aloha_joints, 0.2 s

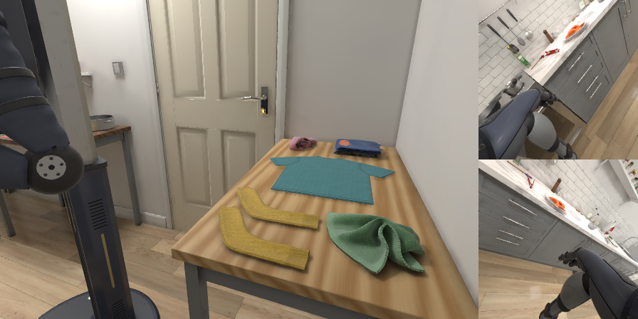R joints -18 17 -2 137 5 -71 14, 405 -235 953, 17 0 -98, 98 0 17, 96, tips 15 -12 123, 21 106 124, 4 106 125, -13 107 122, -28 104 102. L joints -18 20 -4 137 5 -71 18, 405 235 952, 17 0 -99, -99 0 -17, 96, tips 15 12 123, 21 -106 124, 4 -106 125, -13 -107 122, -28 -104 102. Torso joints 812. Base. Camera 59 890 1172, -65 -69 -32, -72 69 -2
[-0.313, 0.354, -0.068, 2.388, 0.090, -1.232, 0.323, 1.00, 0.015, 0.012, 0.123, 0.021, -0.106, 0.124, 0.004, -0.106, 0.125, -0.013, -0.107, 0.122, -0.028, -0.104, 0.102, -0.315, 0.294, -0.037, 2.390, 0.095, -1.239, 0.251, 1.00, 0.015, -0.012, 0.123, 0.021, 0.106, 0.124, 0.004, 0.106, 0.125, -0.013, 0.107, 0.122, -0.028, 0.104, 0.102, 0.812, 0.000, 0.000, 0.000]

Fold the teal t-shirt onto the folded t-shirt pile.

[-0.324, 0.354, -0.066, 2.399, 0.088, -1.228, 0.324, 1.00, 0.015, 0.012, 0.123, 0.021, -0.106, 0.124, 0.004, -0.106, 0.125, -0.013, -0.107, 0.122, -0.028, -0.104, 0.102, -0.326, 0.294, -0.034, 2.399, 0.094, -1.235, 0.251, 1.00, 0.015, -0.012, 0.123, 0.021, 0.106, 0.124, 0.004, 0.106, 0.125, -0.013, 0.107, 0.122, -0.028, 0.104, 0.102, 0.812, -0.008, 0.000, 0.000]
